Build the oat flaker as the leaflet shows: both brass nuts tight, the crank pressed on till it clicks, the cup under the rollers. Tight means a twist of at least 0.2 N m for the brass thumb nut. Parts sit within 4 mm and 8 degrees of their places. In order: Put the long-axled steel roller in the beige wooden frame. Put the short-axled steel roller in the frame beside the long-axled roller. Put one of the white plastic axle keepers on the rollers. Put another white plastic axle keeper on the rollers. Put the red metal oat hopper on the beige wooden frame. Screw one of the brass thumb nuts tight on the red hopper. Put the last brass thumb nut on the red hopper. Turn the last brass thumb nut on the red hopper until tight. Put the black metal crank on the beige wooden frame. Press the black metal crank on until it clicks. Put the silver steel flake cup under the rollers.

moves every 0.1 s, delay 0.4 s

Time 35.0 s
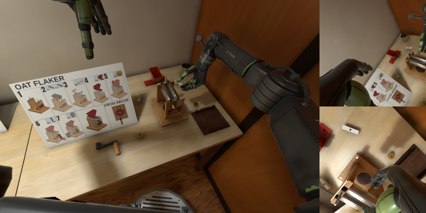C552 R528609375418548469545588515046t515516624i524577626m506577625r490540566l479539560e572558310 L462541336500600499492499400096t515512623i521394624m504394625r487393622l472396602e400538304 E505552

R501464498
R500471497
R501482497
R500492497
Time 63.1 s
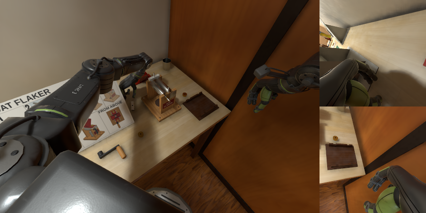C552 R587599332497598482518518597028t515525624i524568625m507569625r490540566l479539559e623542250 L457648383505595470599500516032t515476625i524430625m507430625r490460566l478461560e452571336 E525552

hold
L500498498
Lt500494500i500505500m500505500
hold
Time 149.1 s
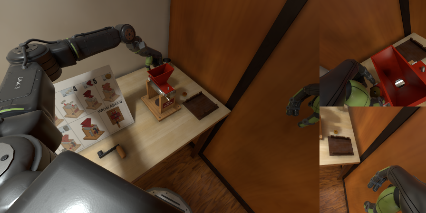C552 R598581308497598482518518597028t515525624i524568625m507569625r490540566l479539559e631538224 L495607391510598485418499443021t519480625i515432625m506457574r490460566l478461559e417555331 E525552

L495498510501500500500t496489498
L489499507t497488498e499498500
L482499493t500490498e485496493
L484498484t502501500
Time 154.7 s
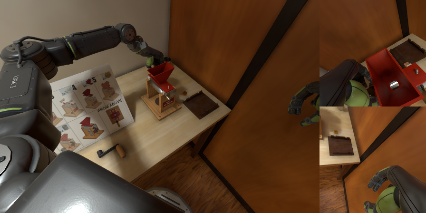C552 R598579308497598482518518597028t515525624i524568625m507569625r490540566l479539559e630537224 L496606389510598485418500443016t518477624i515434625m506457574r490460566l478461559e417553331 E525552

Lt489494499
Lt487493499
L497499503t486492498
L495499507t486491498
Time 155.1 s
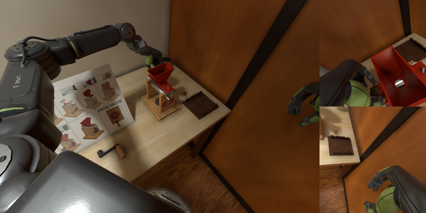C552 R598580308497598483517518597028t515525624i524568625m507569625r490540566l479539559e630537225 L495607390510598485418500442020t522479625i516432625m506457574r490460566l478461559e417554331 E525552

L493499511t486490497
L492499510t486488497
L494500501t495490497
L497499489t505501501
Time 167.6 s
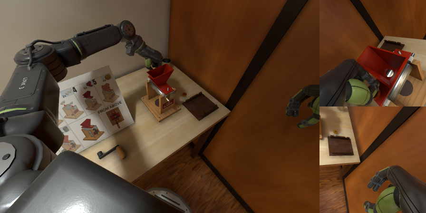C552 R598582307497598482517518597028t515525624i524568625m507569625r490540566l479539559e630538223 L494608387503600496400502490000t526447616i516443626m507454560r490456554l478457549e420556331 E525552

Li507533480m500500499r500499499l500499499
L497498498501502502500t494485492m500500499
L497498498501504502500t494489493i506529484m500499497r499499498l500499498
L497498497502506501500t493496498i504522490r499499498l500499498
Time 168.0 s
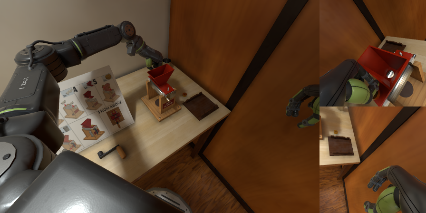C552 R598581307497598482518518597028t515525624i524568625m507569625r490540566l479539559e630538223 L495608387504600496401503486000t526445616i516446625m507455564r490457557l478459552e420556332 E525552

L497498497502505501500t492504501i502514495r500499498
Lt491511504i500506499m500499497r500499498l500499498
Lt492508503i501509497m500501500r500500499l501500500
Lt493494497i504522489m500501503r500501502l501501502
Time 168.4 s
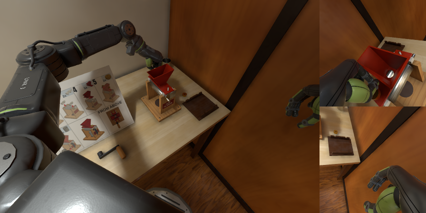C552 R598582307497598482517518597028t515525624i524568625m507569625r490540566l479539559e630538223 L494608387504600496401504490000t526445617i516446625m507454562r490457555l478458550e420557332 E525552

L498499497502500501500t496490496i505527486m500502503r500501501
L498499498502493501500t494501500i503515492m500502503r500503503l501501503
L498499498502486502500t490519506i500496498m500501505r500502504l501502506
L498499499502483502500t489531507i498483500m499501507r500503507
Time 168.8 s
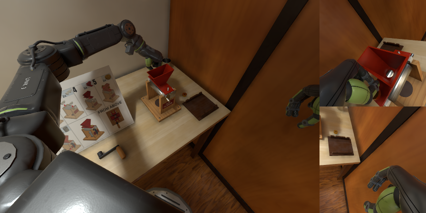C552 R598582307497598482517518597028t515525624i524568625m507569625r490540566l479539559e630538223 L494607387504600495400504491000t526447617i516445626m507455561r490457555l478458550e421557332 E525552

L498498501502484501500t490531507i499481501r500501508
L497500502501490501500t489532505i499480501
Lt487530504i499487500m500500502l500500502
Lt485528503m500500502
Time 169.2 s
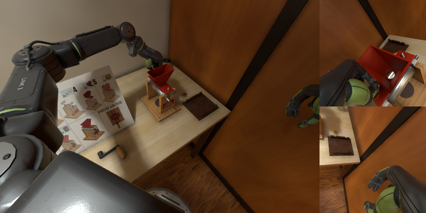C552 R598581307497598482518518597028t515525624i524568625m507569625r490540566l479539559e630538224 L495607387504600496403503474000t524453619i516442624m507456567r490460560l479460555e417556331 E525552

Lt493512500i500499500m500500504
L499499498501500500500t501495500i500505500l500500501
Lt505489500i501506500
L500498498
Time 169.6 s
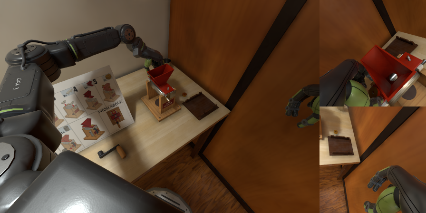C552 R598582308497598482518518597028t515525624i524568625m507569625r490540566l479539559e630538224 L494608388504600497406502465033t512487625i515422625m506457571r490460566l479460558e416555330 E525552

Lt503494500l500501501
hold
hold
L499498499500494500500t500498499i500502500
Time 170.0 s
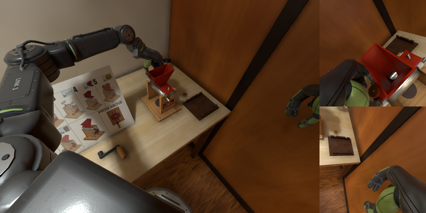C552 R598581307497598482518518597028t515525624i524568625m507569625r490540566l479539559e631538224 L494608388503600498406502465025t514481624i515426625m506457574r490460566l478460559e416555330 E525552

L499498499501488501500t501486497i501513498m500500498r500500499l501500498e495492498
L498498499501486501500t500495499i500504500m500499500r500499500l501500500
L498498499501486501500t501483496i501516496m500500498r500499498l501499498
L500498500501486501500t500503501i499495501m500500501r500500501l500500501
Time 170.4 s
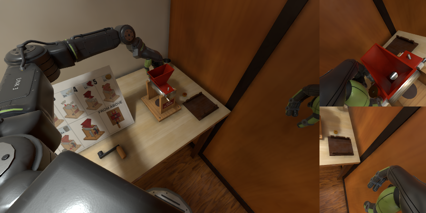C552 R598582307497598482518518597028t515525624i524568625m507569625r490540566l479539559e631538224 L494608388503600497407502462021t515478624i516427625m506457574r490460566l478461560e416555330 E525552

L500499500501486501500t500505501m500500501
L499498500501485501500t500506502i499492502
L499499499501486501500i499496501
L498499499501487501500t500501500i500499500
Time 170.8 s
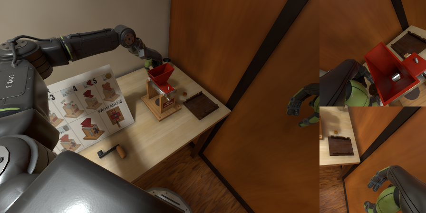C552 R598580308497598482518518597028t515525624i524568625m507569625r490540566l479539559e631537224 L494607388502600499418501443011t515472623i516436624m506457573r490459565l479461558e414551329 E525552

L498499499500489501500t500499500i500501500
L499499499500494500500t500499499
L500499499500498500500
hold
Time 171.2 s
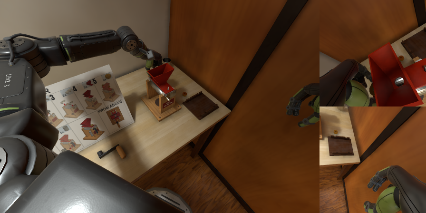C552 R598581307497598482517518597028t515525624i524568625m507569625r490540566l479539559e630538224 L493607388500600501431501427021t515478625i515429626m506457574r490460566l479461560e413550328 E525552

hold
Lt500496500i500506500
hold
Lt500496500i500506499
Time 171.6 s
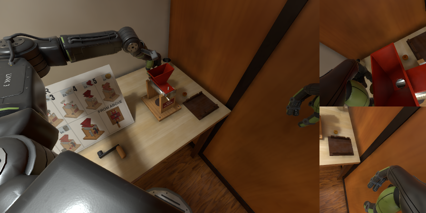C552 R598581307497598482518518597028t515525624i524568625m507569625r490540566l479539559e631538224 L493607389500600500436500423019t515477624i515430626m506457574r490460566l479461560e413550329 E525552

Lt500496500i500502499
Lt500496500
Lt501494498i501509498
Lt502480494i503523493m500500497r500500498l500499498
Lt504468487i506534485r500500497l501500497
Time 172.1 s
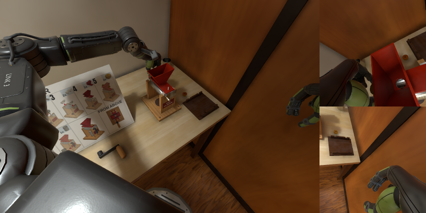C552 R598581307497598482518518597028t515525624i524568625m507569625r490540566l479539559e630537224 L493607388500600500436500424013t515473624i515434625m506456574r490460566l479461560e413550329 E525552

Lt504466485i507536482m500500497
Lt504464484i507536482m500500497r500500497l501499497
Li507535483m500500497r500500497l501500498
Lt502466485m500500497l500500498
Lm500500497r500500497l500500498
hold
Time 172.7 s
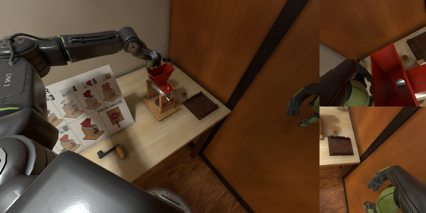C552 R598581307497598482518518597028t515525624i524568625m507569625r490540566l479539559e630537224 L493607388500600500435500424009t516470624i516437625m506456571r490460563l479461557e413550329 E525552

L497499500500504500500m500500497r500499497l500499498
L496499500500507501500
L496499500500509501500m500500497l500499498
L496499500501509500500m500499498r499499498
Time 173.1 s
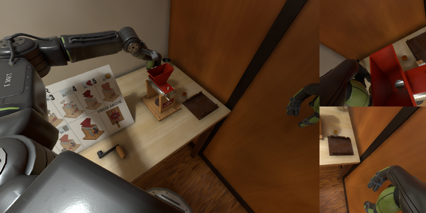C552 R598581307497598482518518597028t515525624i524568625m507569625r490540566l479539559e630538224 L493607388500600500435500424008t516470624i515438625m506456567r490460560l479460554e413550329 E525552

L496499500501509500500
L496499500500509500500
L496499500500509500500t499468485i507534482r500498499l500499499e503498502
L496499500500509500500
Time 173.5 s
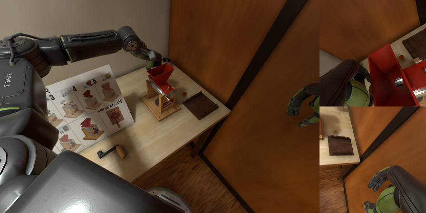C552 R598581307497598482518518597028t515525624i524568625m507569625r490540566l479539559e630538224 L493607388499600500427500431007t518469624i515438625m506456564r491459558l479459552e413550329 E525552

L497499500500509501500
L496499500500509501500
L496499500500510500500t496469486i507535482
L496499501500510500500
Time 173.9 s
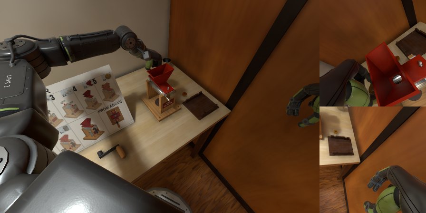C552 R598582307497598482518518597028t515525624i524568625m507569625r490540566l479539559e630538224 L493608388500600501419500442007t519468623i515438625m506455563r490458556l478458551e413551329 E525552

L496499501500509501500
L496499500500509501500
L496499500500507500500t493470486i507535481
L496499501500505500500
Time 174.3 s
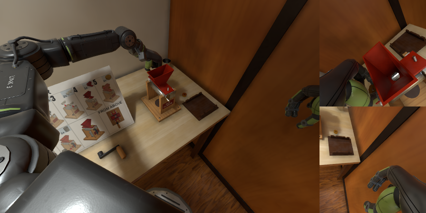C552 R598582307497598482517518597028t515525624i524568625m507569625r490540566l479539559e630538224 L493608388500600501411500453006t521467623i515438625m506455563r490457556l478458551e414553329 E525552

L493498505501503500500t498475487i505527485
L493498506501503500500
L493498506502503501500
L493498505502503501500t497481491i506529485
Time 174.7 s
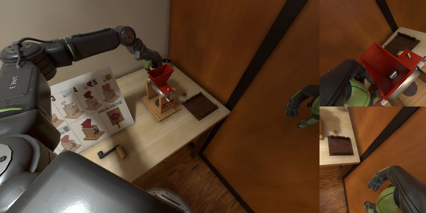C552 R598582308497598482518518597028t515525624i524568625m507569625r490540566l479539559e630538224 L494608387500600500407500464000t521462622i517444623m506455563r490457556l478458551e415554330 E525552

L492498504502503501500
L491498504502503501500
L491499503502503501500i506528484
L491499503502503502500
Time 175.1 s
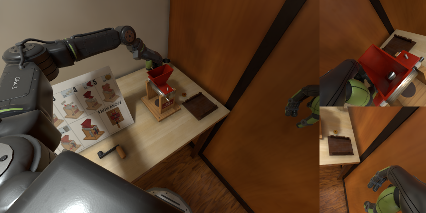C552 R598582308497598482517518597028t515525624i524568625m507569625r490540566l479539559e630538224 L494608387501600499405500469000t524450617i517446623m506455563r490457556l478458551e415554330 E525552

L490499503502503502500
L498499499500500500500
hold
Lt496483491i506529483
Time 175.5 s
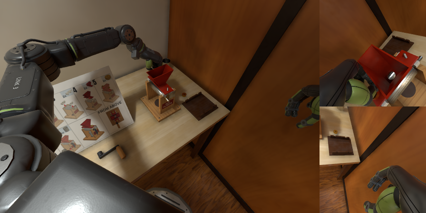C552 R598582307497598482517518597028t515525624i524568625m507569625r490540566l479539559e630538224 L494608387501600499404501473000t524449618i517447623m506455563r490457556l478458551e416555331 E525552

L496499499502500501500
Li506530483
Lt496482490i507531482
L499499499500500500500
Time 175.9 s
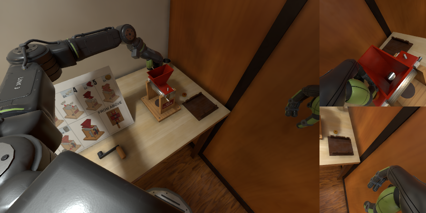C552 R598582307497598482517518597028t515525624i524568625m507569625r490540566l479539559e630538223 L495608387503600497404502473000t524449618i517448623m506455563r490457556l478458551e417555330 E525552

Lt495483489i506530482
hold
Lt495484488
Lt496486489i505527484
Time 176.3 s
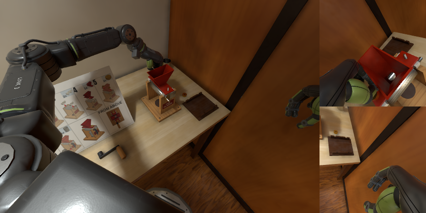C552 R598582307497598482517518597028t515525624i524568625m507569625r490540566l479539559e630538223 L495608387503600497404502472000t526448618i517449624m506455563r490457556l478458551e417555330 E525552

Lt496498497i502514493m500500502r500501502l501501502
Lt492521504i497489502m500501507r500501504l501501503
L498499497t491534505i496473504r500502508l501502505
Lt488532505i491469504m500500506r500501505
Lt490528504i494474501m500500506
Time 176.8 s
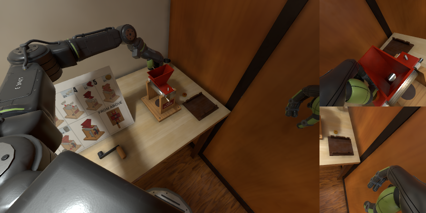C552 R598582307497598482518518597028t515525624i524568625m507569625r490540566l479539559e630538223 L495608387503600497404502472000t527448617i517450623m506455563r490457556l478458551e417555330 E525552

Lt492515502i495485498m500501504r500500502l500500502
Lt497503501i497492497m500500502
Lt499498501i499497497m500500501r500500502l500500502
Li500501498r500500502l500500502
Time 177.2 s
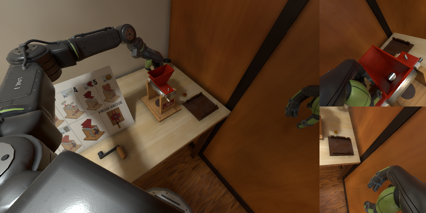C552 R598582307497598482518518597028t515525624i524568625m507569625r490540566l479539559e631538224 L495608387503600497404502472023t521478622i515425628m506456571r490459562l479460556e417555330 E525552

Lt500497501i500504498
Li501505498r500501501
Li501505499l500501501
Li501504499
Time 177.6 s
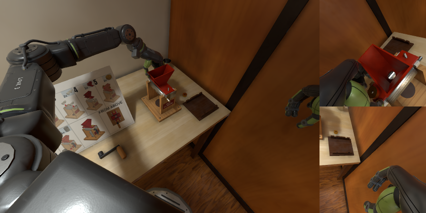C552 R598582307497598482518518597028t515525624i524568625m507569625r490540566l479539559e631538224 L495608387503600497404502472033t516485623i513416625m506457574r490459564l479460558e417555330 E525552

Li501504500
Li502503501
Lt499499500i502503501
Li502502501
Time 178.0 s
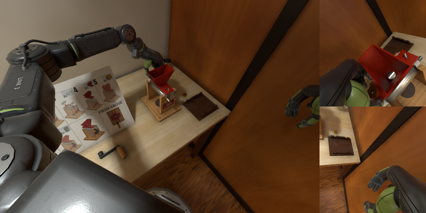C552 R598582307497598482518518597028t515525624i524568625m507569625r490540566l479539559e631538224 L495608387503600497404502472028t516482624i514423623m506457574r490460566l478461559e417555330 E525552

Li501501501
hold
Li501499501
Li501499501
hold
Li500500501
Li500500501
Lt500495500i500505500
L499499498502498501500i500505500
L498499498503495502500t501500500i500502499
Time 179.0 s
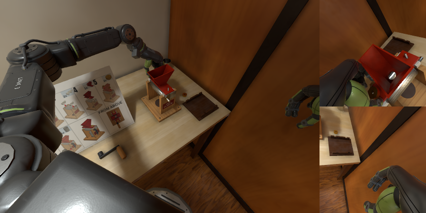C552 R598582307497598482518518597028t515525624i524568625m507569625r490540566l479539559e631538223 L495608387503600497404502472026t515482624i515425626m506457574r490460566l478461559e417555330 E525552

L497499499503493502500t501491499i501511498m500500498r500500499l501500499
L498499500502493501500t502480495i503521494m500500497r500500497l501500497
L498500501501493501500t502470490i504530489m500500497
L498499501501492501500t499505501i498492502m500500502r500500501l500500501
L498499502501492501500t499507502i498488503m500500502l500500502
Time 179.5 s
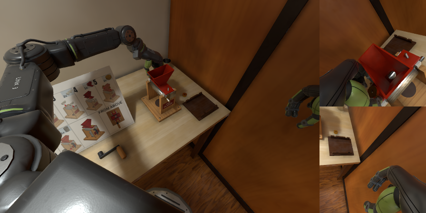C552 R598582307497598482518518597028t515525624i524568625m507569625r490540566l479539559e631538224 L494608387501600500406501465020t515478624i515430625m506457574r490460566l478461559e416554330 E525552

L496500503501492501500t499508502i499487503
L497500501501492501500i500493501l500500501
L498499500501494500500t500501500i500500499
L499499499501497500500t500498499i500502499
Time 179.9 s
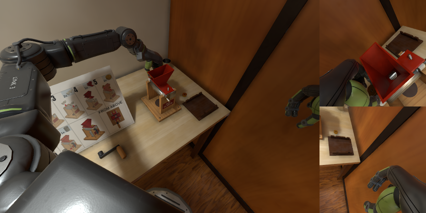C552 R598582308497598482518518597028t515525624i524568625m507569625r490540566l479539559e630538224 L493609388499600501411500455014t515474624i515433625m507457574r490460565l479461559e414553330 E525552

Li500503499
Li500501500
hold
Lt500496500i500504500
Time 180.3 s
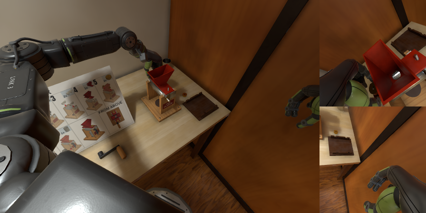C552 R598582307497598482517518597028t515525624i524568625m507569625r490540566l479539559e631538224 L493609388499600502415500447020t515478625i515428625m507457574r490460566l479461559e414553329 E525552

hold
Li500505500
Lt500496500i500499500
Lt500496500
Lt500495500
